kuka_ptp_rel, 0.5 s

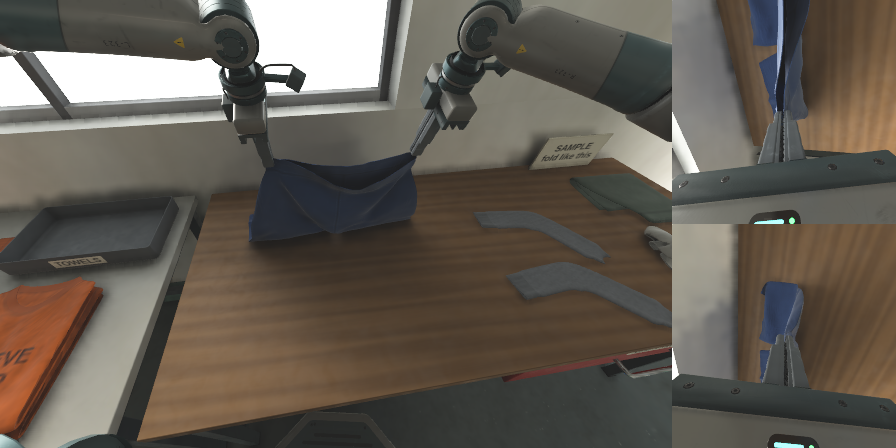R joints 102 38 -84 97 -90 86 139, 689 -173 1131, 29 13 -95, -93 -17 -31, 2. L joints 122 35 -110 110 -84 78 -8, 626 174 1132, 31 5 -95, -93 -18 -31, 2. Torso joints 713. Base. Head 2 46. Camera 137 3 1439, 69 2 -72, 4 -100 0

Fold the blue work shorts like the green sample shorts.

R: PTP_REL {A1 -3.16, A2 4.04, A3 -1.01, A4 9.34, A5 -0.27, A6 -0.41, A7 4.99}
R: GRIP(0.0)
L: PTP_REL {A1 -2.80, A2 0.78, A3 -0.67, A4 8.11, A5 -1.08, A6 -1.51, A7 7.32}
L: GRIP(0.2)
